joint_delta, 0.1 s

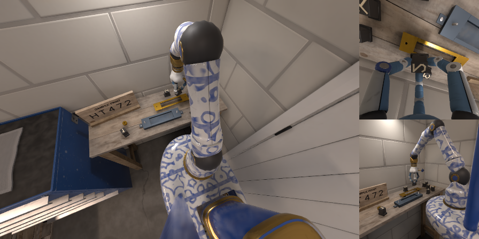R joints 3 25 -6 103 3 52 -94, 512 -57 109, 1 0 -100, 10 99 0, 30, tips 0 -25 146, 22 14 146, -15 9 143. Torso joints 541. Base. Camera 1 128 687, 45 -17 -88, -36 -93 0

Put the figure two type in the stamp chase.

R416463462557516485766485t500511496i489487494m504497498 B500500500
